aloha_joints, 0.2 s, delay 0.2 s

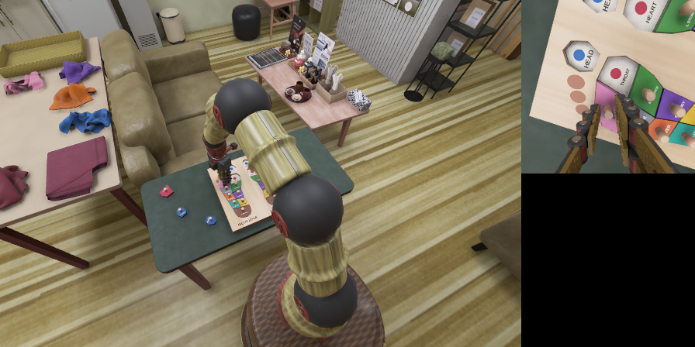R joints 0 31 36 80 0 33 -107, 632 3 55, 0 0 -100, -95 -30 0, 21. Torso joints 287. Base. Camera 42 156 967, 48 -28 -83, -50 -87 0
[-0.004, 0.535, 0.632, 1.397, -0.006, 0.574, -1.868, 0.16, 0.287, 0.000, 0.000, 0.000]

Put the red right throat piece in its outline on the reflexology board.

[-0.006, 0.493, 0.621, 1.418, 0.006, 0.602, -1.855, 0.16, 0.287, 0.000, 0.000, 0.000]
